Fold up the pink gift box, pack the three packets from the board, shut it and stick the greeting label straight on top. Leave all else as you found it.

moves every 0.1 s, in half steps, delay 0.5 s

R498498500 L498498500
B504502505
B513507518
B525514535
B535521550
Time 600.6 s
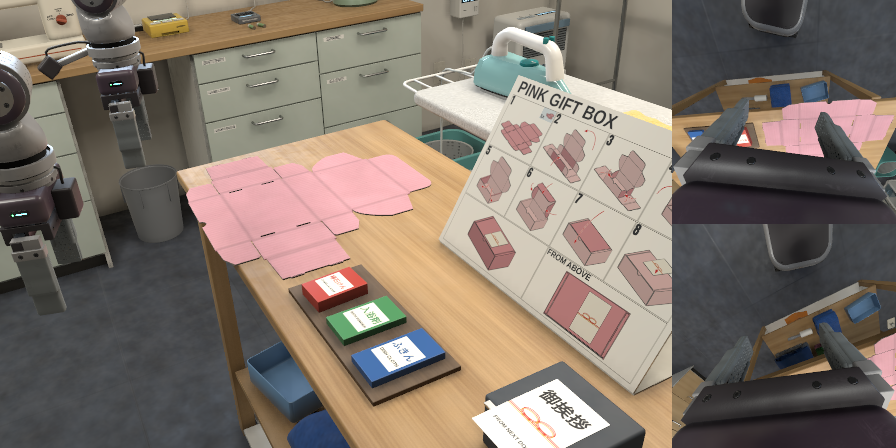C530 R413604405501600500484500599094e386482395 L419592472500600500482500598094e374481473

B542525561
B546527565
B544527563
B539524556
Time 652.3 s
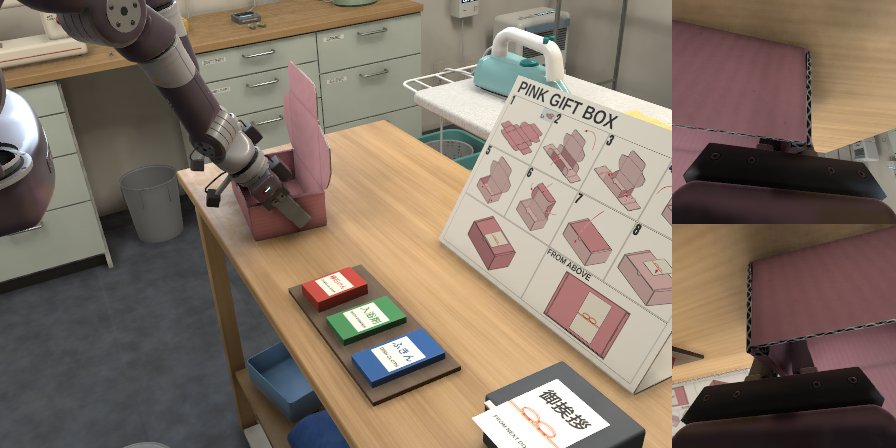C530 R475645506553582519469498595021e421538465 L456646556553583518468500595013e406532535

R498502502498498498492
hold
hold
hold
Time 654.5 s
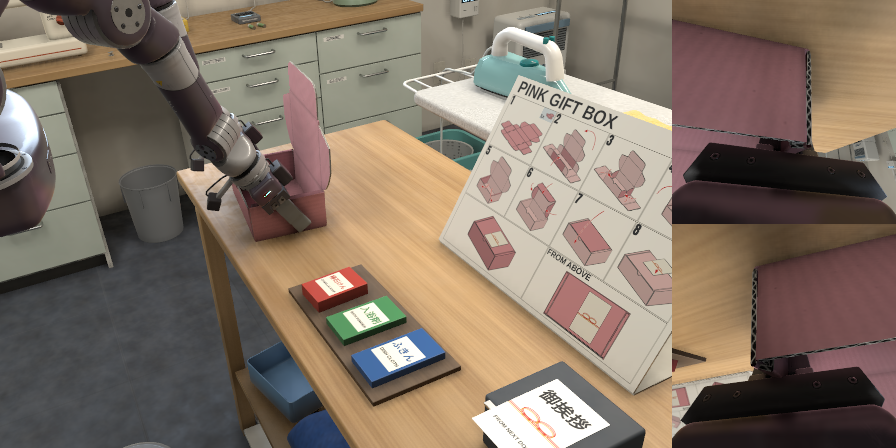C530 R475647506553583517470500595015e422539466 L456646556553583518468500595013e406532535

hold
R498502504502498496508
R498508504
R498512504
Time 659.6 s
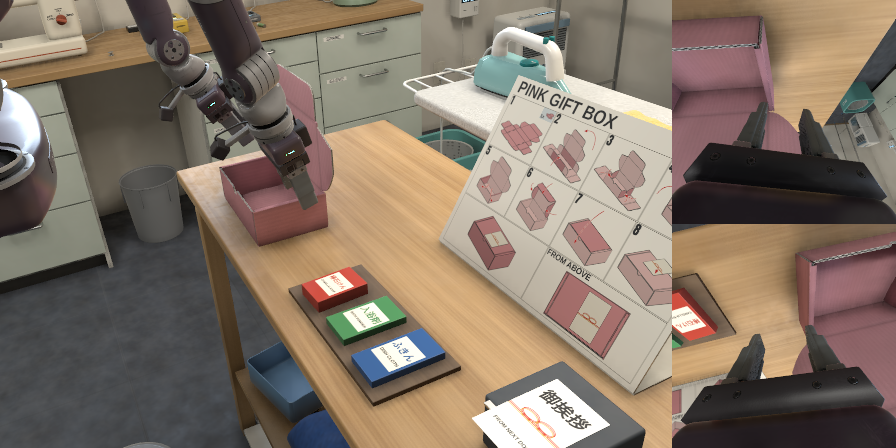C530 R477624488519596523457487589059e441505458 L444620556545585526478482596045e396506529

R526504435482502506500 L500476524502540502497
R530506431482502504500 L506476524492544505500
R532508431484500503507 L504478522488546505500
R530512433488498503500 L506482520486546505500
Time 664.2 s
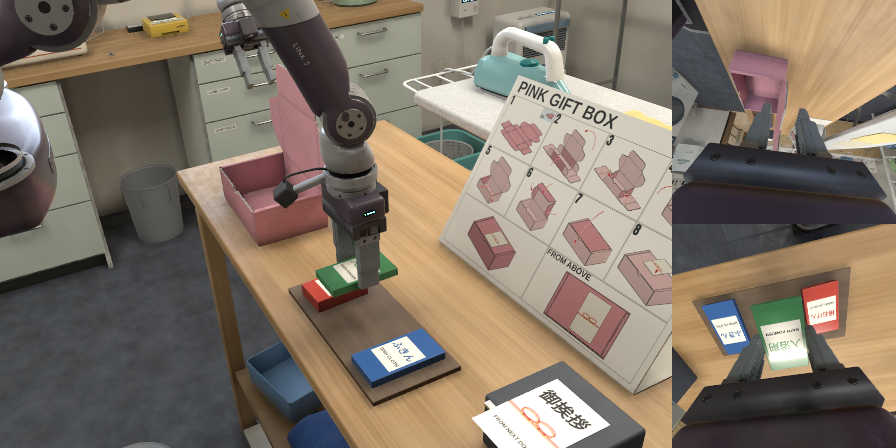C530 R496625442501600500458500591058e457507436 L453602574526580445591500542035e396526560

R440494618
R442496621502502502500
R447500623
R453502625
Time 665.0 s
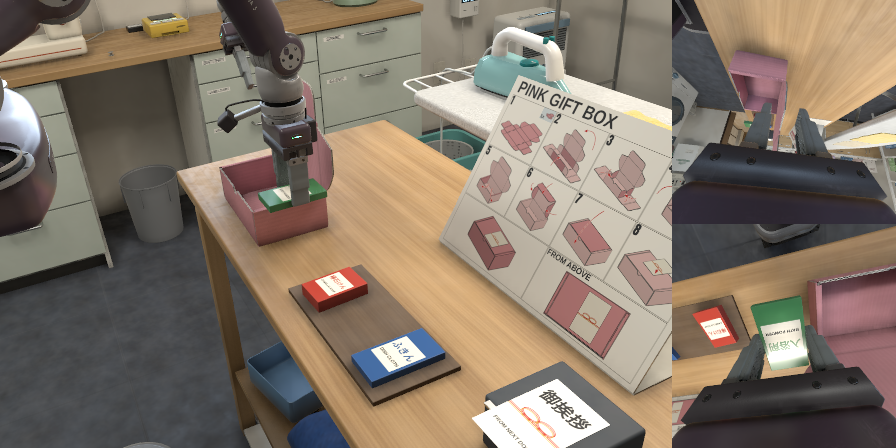C530 R472622490500600500459501591058e441506465 L453602574526580445591500542035e396525559

R469504583
R487500533
hold
hold
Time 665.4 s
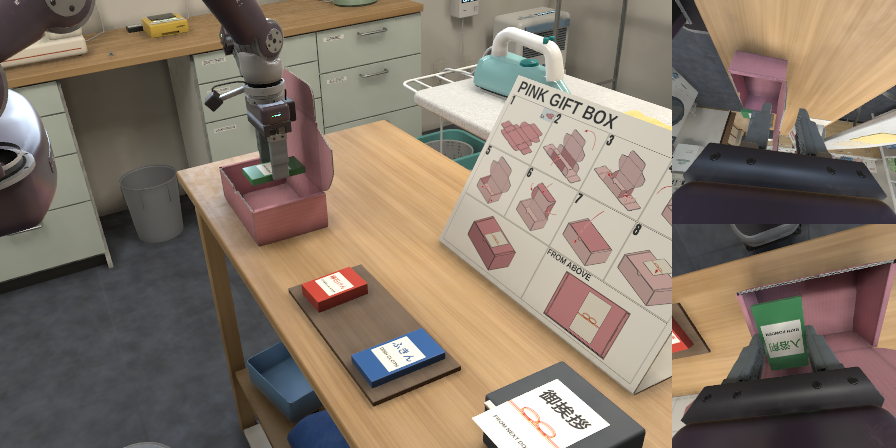C530 R463624517500600499460500591058e433515479 L453602574526580445591500542035e396525559

hold
hold
hold
hold
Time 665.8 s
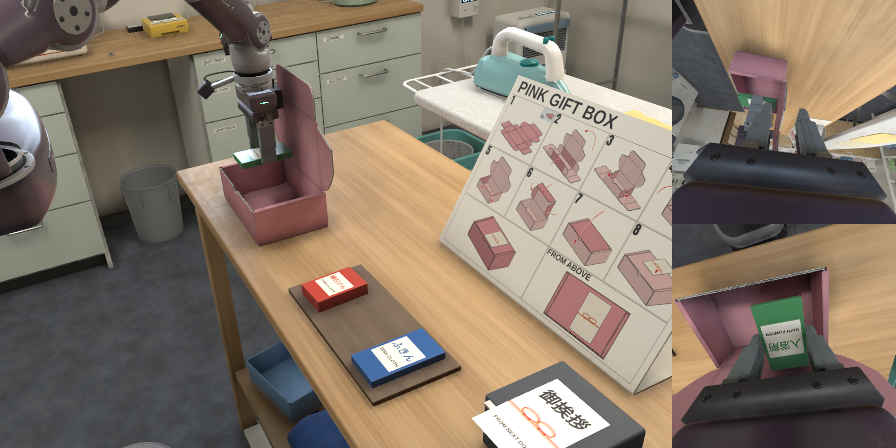C530 R457625535500600500460500591058e428525486 L453602574526580445591500542035e396525559

R500498496
R502498496
hold
hold
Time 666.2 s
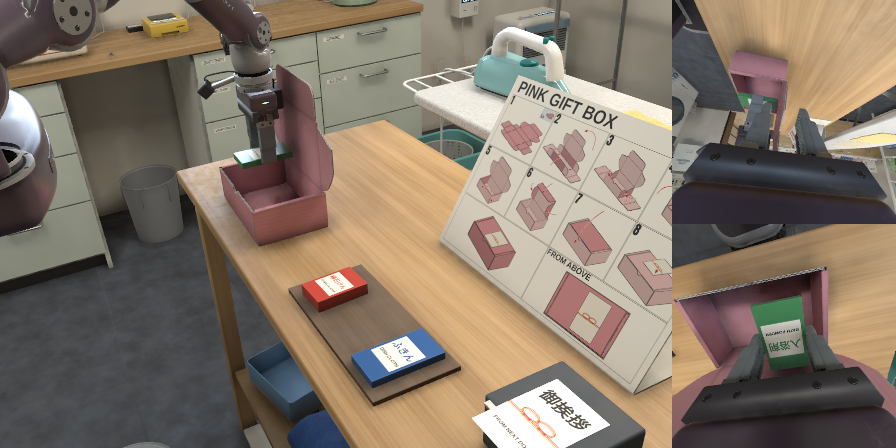C530 R457625535500600501460499591058e428525486 L453602574526580445591500542035e396525559

R500536498498500498500
R502574498
R502590498500502500500
R502584498
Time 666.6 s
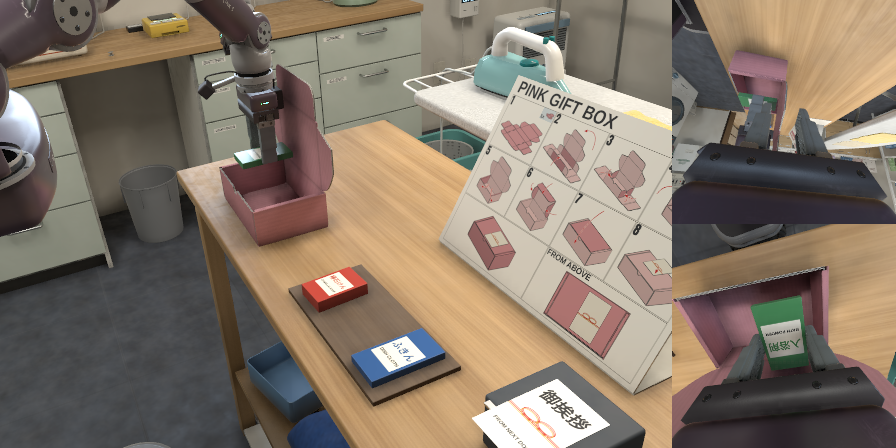C530 R457625535500600501460499591058e428525486 L453602574526580445591500542035e396525559

R500568496
R500546496
R498522498
R498506498502500498510
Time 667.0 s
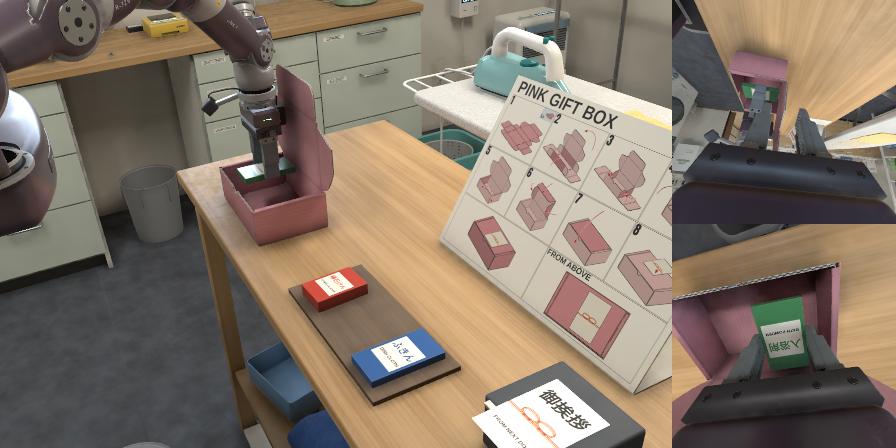C530 R457635535500600499460501592058e429532488 L453602574526580445591500542035e396525559

R498500496500500500509
hold
hold
R500488498
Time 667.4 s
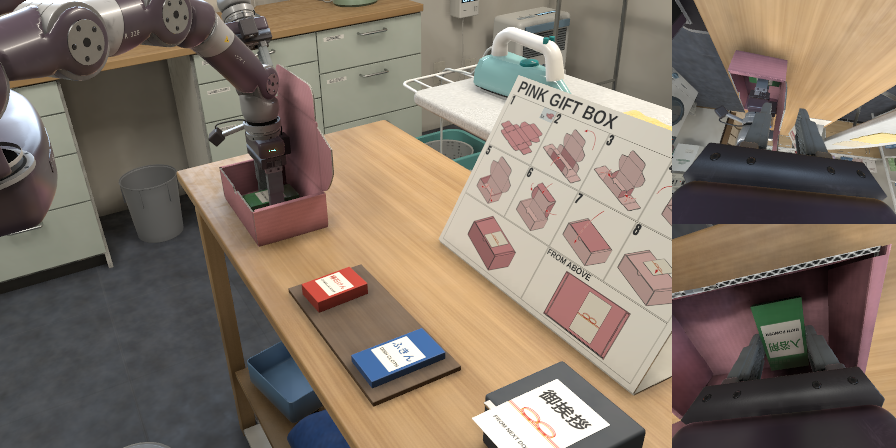C530 R458649535500600500460500592058e430546489 L453602574526580445591500542035e396525559

R500442498
R499398492
R504388472
R513404445
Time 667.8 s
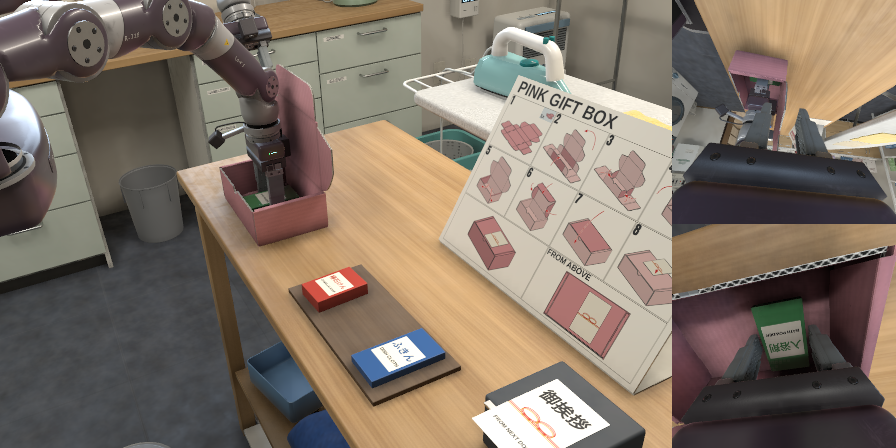C530 R458649535500600499460500592067e429546489 L453602574526580445591500542035e396525559

R526440411
R534476385498500500503
R539492374
R539494372
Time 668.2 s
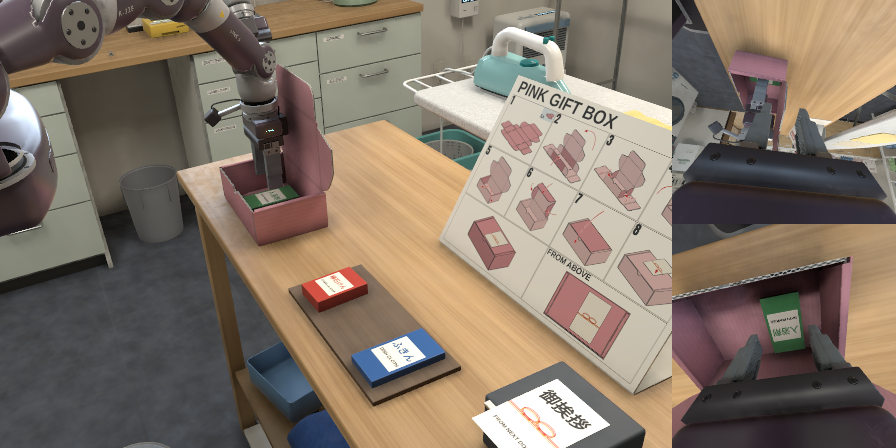C530 R458632533500600500460500592067e429529487 L453602574526580445591500542035e396525559

R539494374
R539496374
R545500374
R549506377500498500503
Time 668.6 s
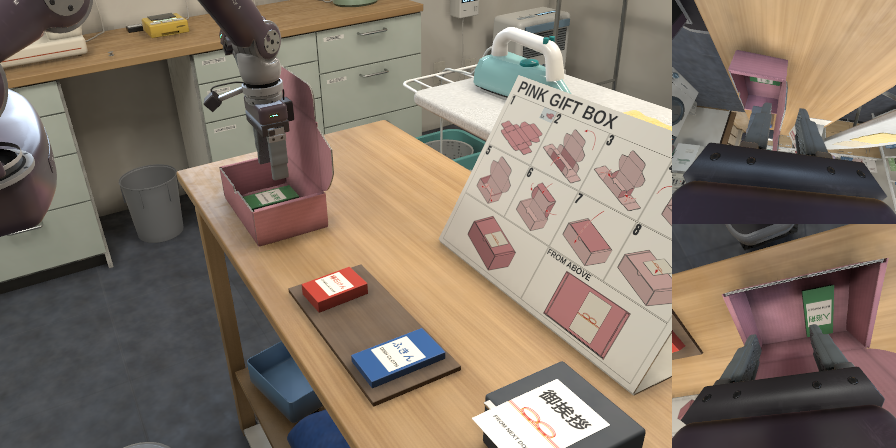C530 R464624515501600500460500592070e433516479 L453602574526580445591500542035e396526559

R551510377
R551510377498498500500
R551512377498498498500
R552512379498498498500
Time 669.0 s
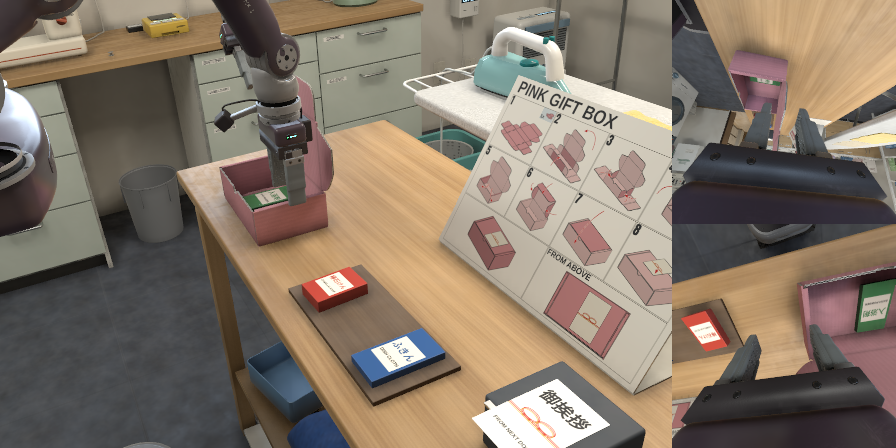C530 R474624485500600500460500592070e443507462 L453602574526580445591500542035e396526560

R552510381498496500500
R552510381498496500504
R554510379
R554510379498498498505
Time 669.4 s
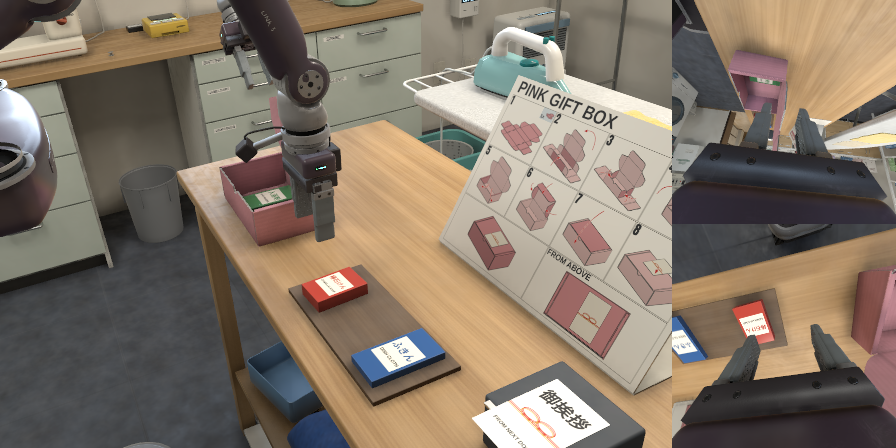C530 R486626459500600501459499591073e453507445 L453602574526580445591500542035e396525560

R554510379
R548510387498498498500
R530506429
R510500473
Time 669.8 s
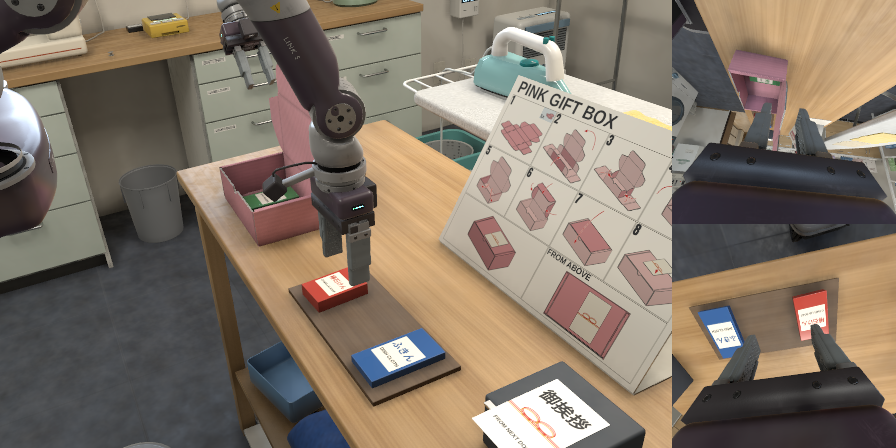C530 R496629437499600500457499590077e458510433 L453602574526580445591500542035e396525560

hold
hold
hold
hold
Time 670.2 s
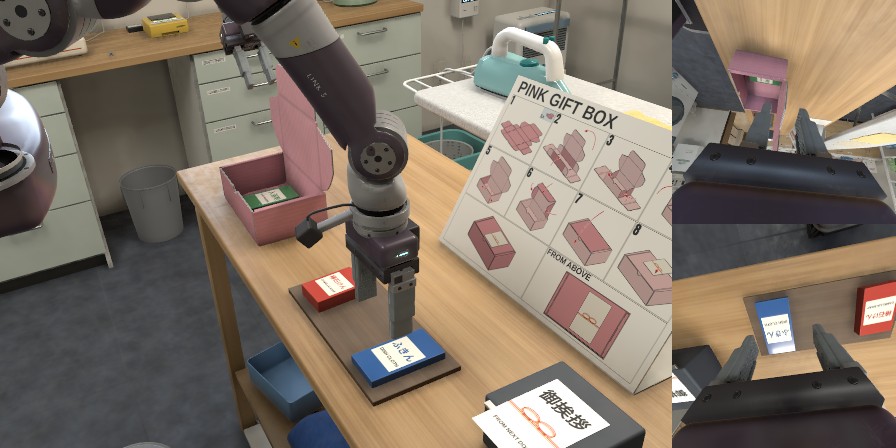C530 R507631412500600500455500589078e463518415 L453602574526580445591500542035e396525560

hold
hold
hold
R496498502
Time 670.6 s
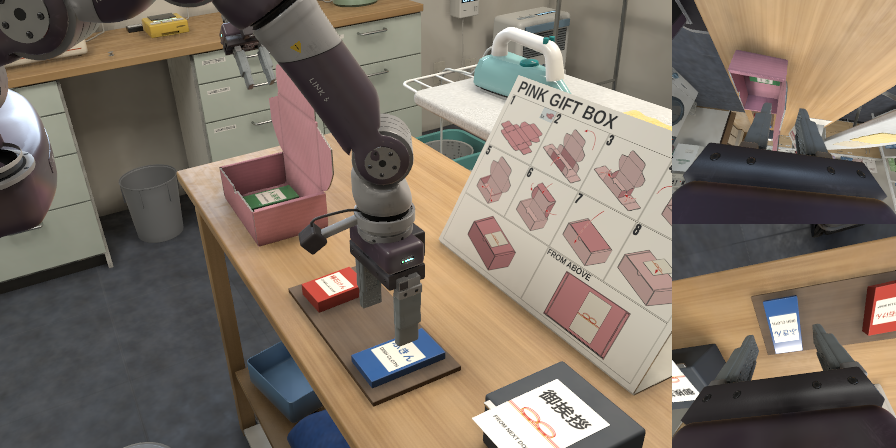C530 R507631412500600499455501590078e463518415 L453602574526580445591500542035e396526560

hold
hold
hold
R510526503502502500500
R519554508502504500500
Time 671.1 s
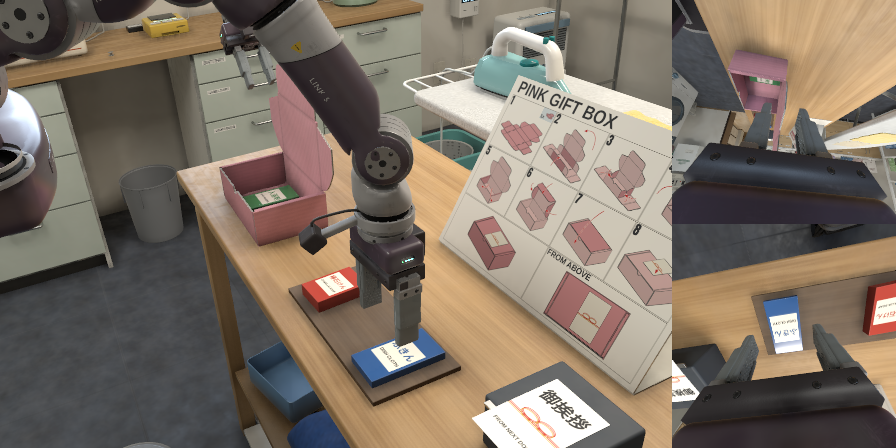C530 R507631412500600499455501590078e463518415 L453602574526580445591500542035e396526560

R515558507
R506548501
R500542500
R498536500
R498520500
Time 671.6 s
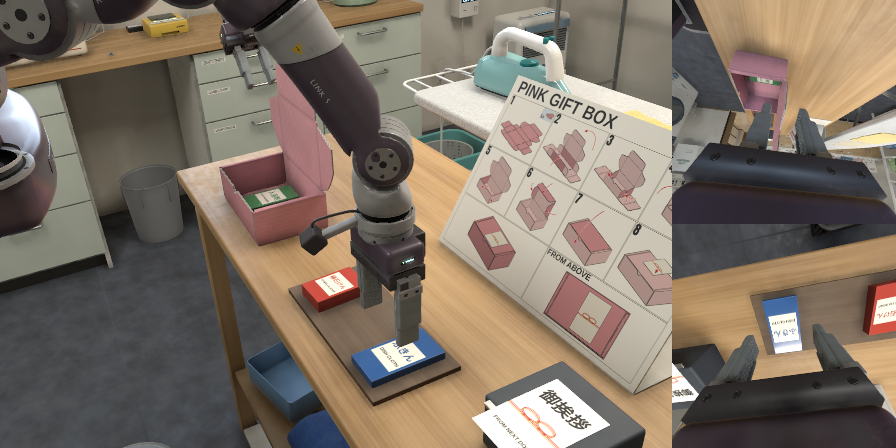C530 R508633412500600500456500590078e464520415 L453602574526580445591500542035e396525560

R498506500500502500474
hold
hold
hold
